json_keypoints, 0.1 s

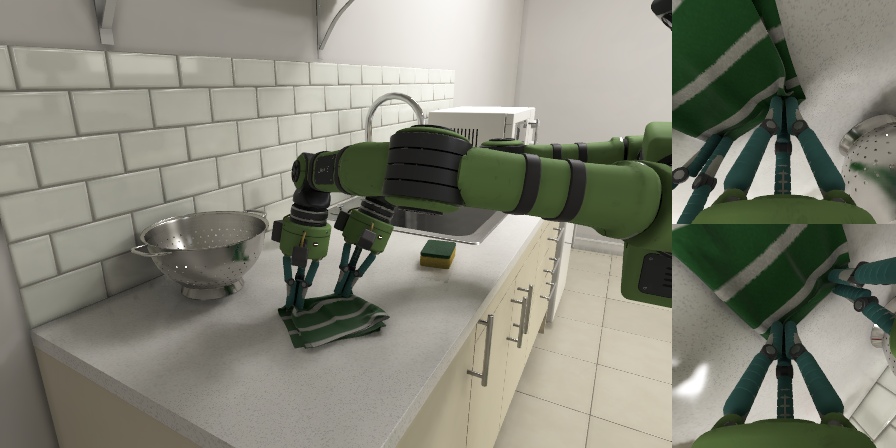R 553 185 22, 23 39 -89, 45 77 45, 4. L 601 268 21, 11 17 -98, 50 84 20, 6. Camera 151 819 383, 52 -80 -30, -84 -54 -2
{"right": {"points": [525.6, 138.4, 128.7, 547.6, 175.7, 16.1, 558.6, 194.4, 27.1]}, "left": {"points": [587.8, 247.0, 138.3, 607.0, 278.8, 23.5, 594.0, 256.6, 18.2]}}

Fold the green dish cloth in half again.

{"right": {"points": [527.2, 137.0, 128.4, 547.9, 170.4, 13.7, 563.4, 196.9, 29.4]}, "left": {"points": [590.9, 245.6, 138.3, 612.1, 280.8, 24.3, 595.1, 251.8, 17.3]}}
